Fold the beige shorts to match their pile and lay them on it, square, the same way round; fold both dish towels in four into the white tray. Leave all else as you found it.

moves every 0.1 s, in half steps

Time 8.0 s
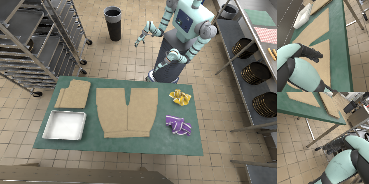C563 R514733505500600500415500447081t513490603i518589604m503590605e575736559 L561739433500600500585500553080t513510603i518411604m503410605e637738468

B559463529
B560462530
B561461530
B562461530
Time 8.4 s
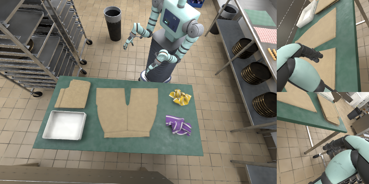C563 R486733494500600500420500439081t513490603i518589604m503590605e542736554 L539739427500600500580500561080t513510603i518411604m503410605e612738469

B562461529
B561462529
B559463529
B558463528
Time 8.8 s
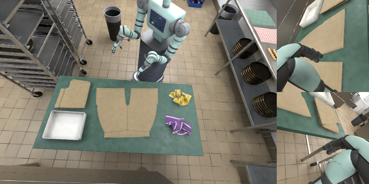C563 R461733483500600500425500433081t513490603i518589604m503590605e509736546 L520739420500600500575500567080t513510603i518411604m503410605e586738468

B556464527
B554466526
B551468525
B549469524
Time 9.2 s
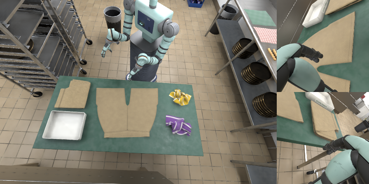C563 R435733468500600500432500427081t513490603i518589604m503590605e480736536 L499739410500600500568500573080t513510603i518411604m503410605e563738464

B546471523
B542473521
B538475518
B534477516
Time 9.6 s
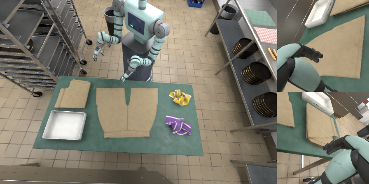C563 R418733456500600500436500423081t513490603i518589604m503590605e458736527 L485739402500600500564500577080t513510603i518411604m503410605e545739460

B530480515
B526483513
B522486511
B517490508
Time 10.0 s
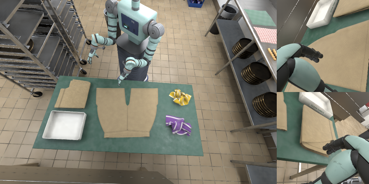C563 R408733448500600500439500420081t513490603i518589604m503590605e444736520 L478739397500600500561500580080t513510603i518411604m503410605e534739457

B512493506
B507495503
hold
hold
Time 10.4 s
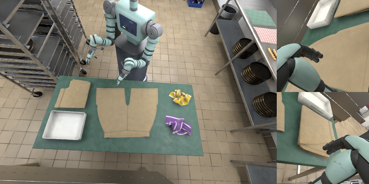C563 R406733447500600500440500420081t513490603i518589604m503590605e440736518 L476739396500600500560500580080t513510603i518411604m503410605e531739456

hold
hold
hold
hold
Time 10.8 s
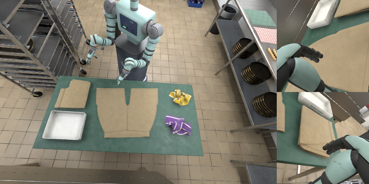C563 R406733446500600500440500420081t513490603i518589604m503590605e440736518 L476739396500600500560500580080t513510603i518411604m503410605e531738456

hold
hold
hold
hold
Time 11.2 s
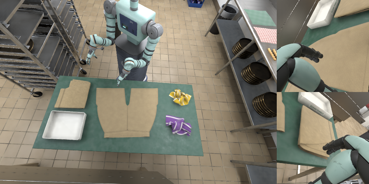C563 R406733447500600500440500420081t513490603i518589604m503590605e440736518 L476739396500600500560500580080t513510603i518411604m503410605e531738456

B500501500
B497506497
B492515493
B487525489
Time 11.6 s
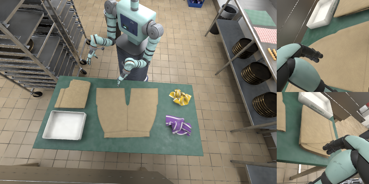C563 R408734447501600500439501421081t513490603i518589604m503590605e443736518 L478739396501600500561499579080t513510603i518411604m503410605e534738455

B483534485
B479543481
B476550478
B473554476
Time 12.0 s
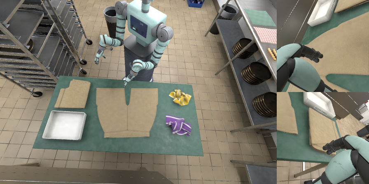C563 R428733448500600500434500425081t513490603i518589604m503590605e464736517 L494739393500600500566500575080t513510603i518411604m503410605e550739450

B472557475
B472558474
B472557474
B473555476
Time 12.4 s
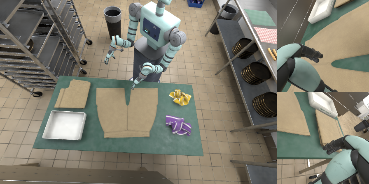C563 R447733449500600500429500429081t513490603i518589604m503590605e491736514 L509739389500600500571500571080t513510603i518411604m503410605e572738440

B475551478
B478545480
B481538483
B485529487
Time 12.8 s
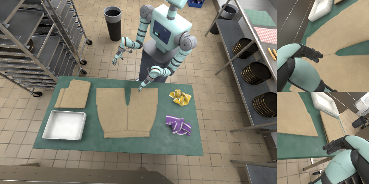C563 R468733447500600500425500434081t513490603i518589604m503590605e513736510 L525739383500600500575500566080t513510603i518411604m503410605e589738431

B490519491
B496509496
hold
hold
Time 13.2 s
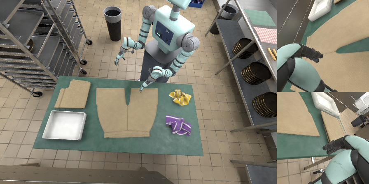C563 R470733447500600500424500435081t513490603i518589604m503590605e519736509 L527739382500600500576500565080t513510603i518411604m503410605e594738429

hold
hold
hold
hold
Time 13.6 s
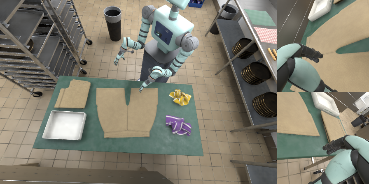C563 R470733447500600500424500435081t513490603i518589604m503590605e519736509 L527739382500600500576500565080t513510603i518411604m503410605e594738429

hold
hold
R513496495500494500500t500501500i500499500m500499500e492500504 L501494488500498500500t500499500i500501500m500501500e507496480
R530492485500490500500t500506501i500494501m500493500e487500508 L505490476500496500500t500494501i500506501m500507500e515492459
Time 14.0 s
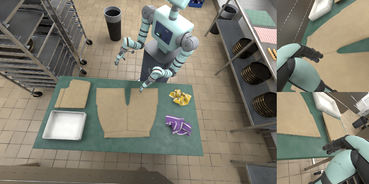C563 R472733446500600500426500433081t513490603i518588605m503589605e518736509 L527738380500600500575500566080t513510603i518412605m503411605e594738427

R540490479500486500500t500511501i500488501m500488500e484500506 L509488467500496500500t500489501i500512501m500512500e516490450
R545490475500484500500t500508501i500493501m500488500e482498504 L508486461500494500500t500492501i500507501m500512500e516486447
R549490473500482500500t500506500i500495500m500495500e478496504 L507486459500492500500t500494500i500505500m500505500e516484447
R553488471498480499500m500501500e470492504 L507484456499494502500m499500500e509484457
